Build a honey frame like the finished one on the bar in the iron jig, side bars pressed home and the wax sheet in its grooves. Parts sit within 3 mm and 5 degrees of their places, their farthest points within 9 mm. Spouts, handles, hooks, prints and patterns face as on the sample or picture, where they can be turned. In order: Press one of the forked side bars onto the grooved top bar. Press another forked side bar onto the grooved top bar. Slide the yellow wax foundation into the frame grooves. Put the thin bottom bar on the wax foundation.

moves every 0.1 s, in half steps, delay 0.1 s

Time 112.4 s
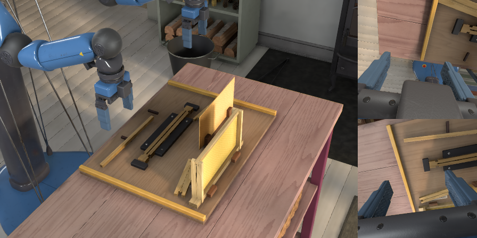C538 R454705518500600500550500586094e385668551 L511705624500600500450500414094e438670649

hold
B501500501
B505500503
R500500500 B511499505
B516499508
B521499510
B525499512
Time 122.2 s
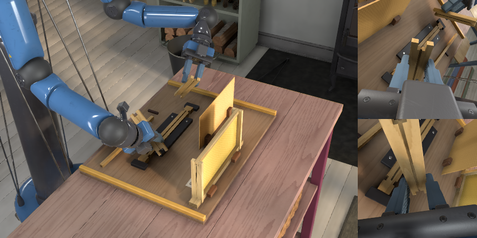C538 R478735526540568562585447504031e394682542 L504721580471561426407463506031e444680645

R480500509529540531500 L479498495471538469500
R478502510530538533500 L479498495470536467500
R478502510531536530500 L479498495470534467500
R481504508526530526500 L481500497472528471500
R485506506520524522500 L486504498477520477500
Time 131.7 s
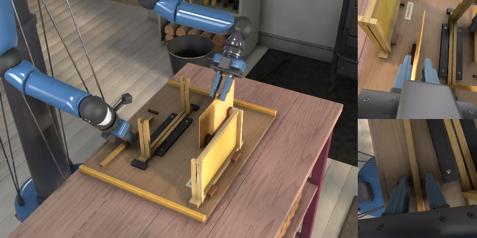C538 R456748546531584545582500443032e370681558 L525721559464570439413498549023e475663627

hold
hold
hold
hold
hold
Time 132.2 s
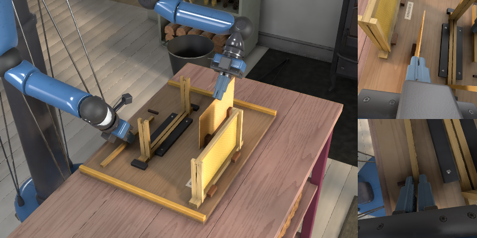C538 R456748546531584545582500443010e370681558 L525721559463570439413498549001e476663627

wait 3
L498486501
L498472501
L498452501
L494434499
L478426496
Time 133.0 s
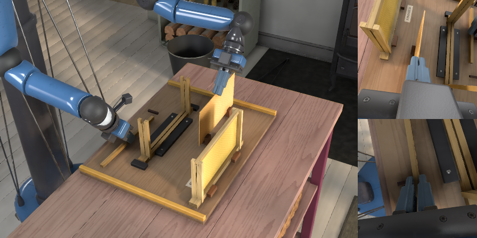C538 R456748546531584545582500443010e370681558 L525715559464570439413498549001e474664628

L461428493
L442432490
L429436486499500498500
L422440486
L419440486
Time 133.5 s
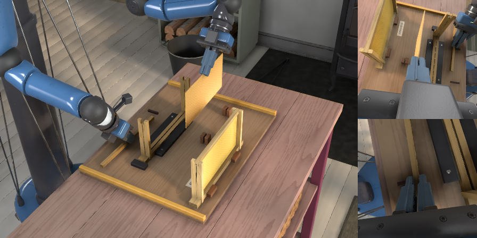C538 R457748546531584545582500443010e370681558 L513696557465571439413499549001e465671629

L418444484
L418454484497502500500
L424470485
L433486488
L455502492
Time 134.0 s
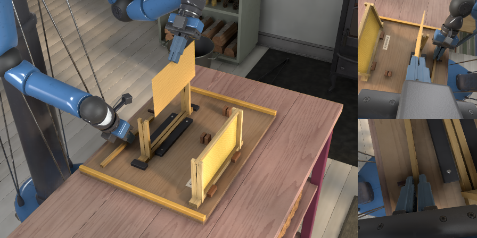C538 R456748546531584545582500443010e370681558 L489683553465571438413500549001e450677631

L479512495
L494514499
L498512501
L500508500
hold
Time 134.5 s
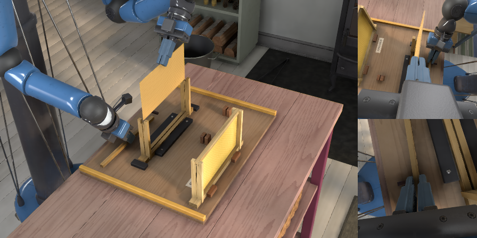C538 R457748546531584545583500443010e370681558 L485685552465570438413500549001e448678633

L500500500
hold
hold
L500502500
L500506500500498500500
L500506500
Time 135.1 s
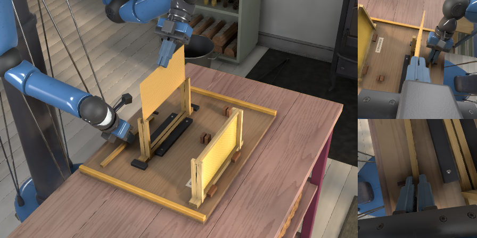C538 R456748546531584545582500443010e370681558 L485686552465570438413500549001e447678633

L500506500
L500506500
L498506501
L498504501
hold
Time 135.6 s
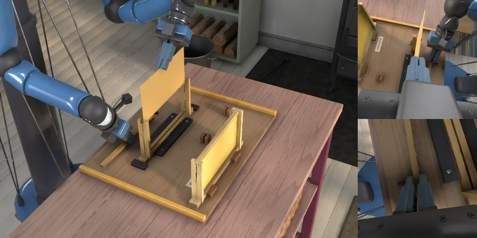C538 R456748546531584545582500443010e370681558 L485688552465570438413500549001e447678633

hold
L500510500
L500524500
L500546500
L500564500
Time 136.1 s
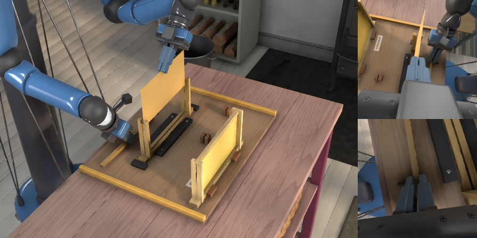C538 R456748546531584545582500443010e370681558 L485692552465570438413500549001e446678634

L500574500
L501578502
L500572503
L498562501
L500546500
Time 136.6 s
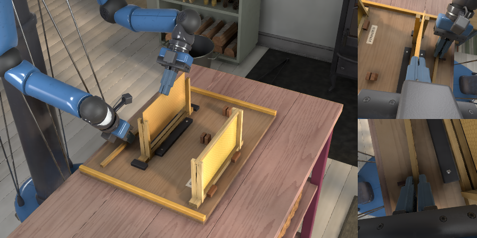C538 R456748546531584545582500443010e370681558 L485712552465570438413500549001e442680637

L500530500
L500516500
L500508500500500500517
L500504500
hold
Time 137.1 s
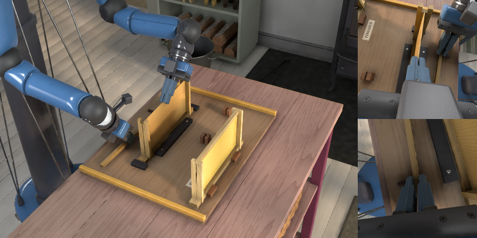C538 R456748546531584545582500443010e370681558 L485719552465570438413500549001e442680637

hold
hold
hold
hold
hold
R498490501 L500486503
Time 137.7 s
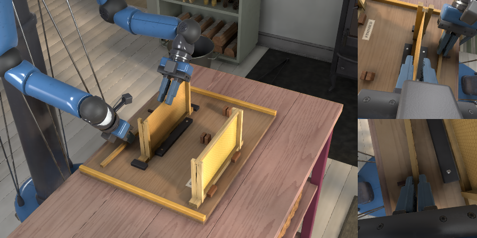C538 R456748546531584545582500443010e370681558 L485719552465570438413500549018e442680637

R501480502 L503472508
R508462504499500498500 L513458525
R519444506498498497500 L524446542500500500540
R531428510495498496500 L532442556500500500540
R541420513493498493500 L534448562500500500540
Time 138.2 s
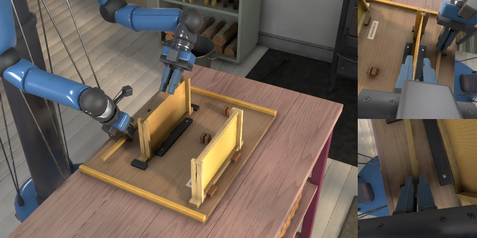C538 R458740547532584545583498444010e369681558 L488710557465570438413500549018e442680638

R545416515493496493500 L527462549500500500540
R548416516493496493500 L517476532500500500540
R550416516493496490500 L509488513500500500540
R552422515491496491500 L502496503500502500528
R556440517491496491500
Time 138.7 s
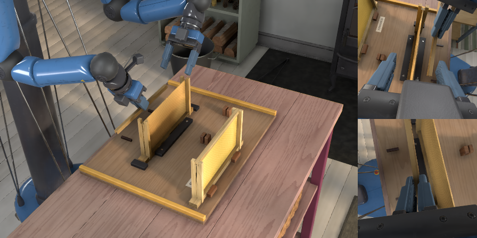C538 R471717551537585539584488447010e375682553 L494701569466570438413500548081e445680640

R560462519490496490500
R554490518490496490500
R544510513493496493500
R526514509495498496500
R510512503498500497500
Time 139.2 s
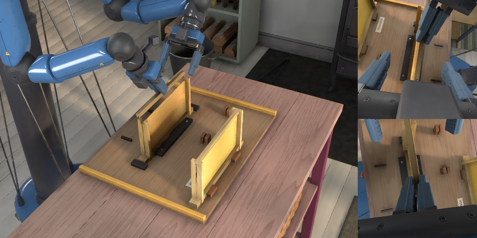C538 R486710556542585533585477452010e386682550 L494701569465570438413500549094e445680640

hold
R499502498
hold
hold
R500506503502500499500
